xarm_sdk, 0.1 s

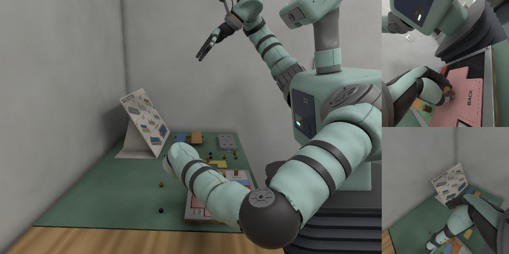R 405 -129 451, 52 50 -70, 39 -86 -33, 81, tips 13 -10 103, 18 89 104, 3 90 105. L 362 77 35, -13 -18 -98, 66 72 -22, 7, tips 13 -30 104, 20 -49 105, 5 -49 105. Base. Camera 396 784 433, 6 -97 -25, -100 -6 0
right.set_servo_cartesian([404.7, -128.8, 451.0, -154.7, -39.6, 7.3])
right.set_gripper_position(850)
right.move_thumb(12.6, -10.4, 103.3)
right.move_index(17.8, 89.0, 104.3)
right.move_middle(3.4, 89.6, 105.3)
left.set_servo_cartesian([362.4, 77.3, 35.4, -167.5, 1.3, 138.0])
left.set_gripper_position(72)
left.move_thumb(13.0, -29.7, 104.3)
left.move_index(20.3, -49.2, 105.0)
left.move_middle(5.3, -49.2, 104.8)
base.move(0.0, 0.0, 0.0)

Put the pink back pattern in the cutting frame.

right.set_servo_cartesian([404.6, -128.8, 451.0, -154.7, -39.6, 7.3])
left.set_servo_cartesian([361.7, 79.6, 33.9, -167.5, 1.3, 138.0])
left.set_gripper_position(0)
left.move_thumb(13.8, -39.4, 101.1)
left.move_index(19.1, -44.7, 103.4)
left.move_middle(5.1, -45.4, 103.0)
base.move(0.0, 0.1, 0.0)
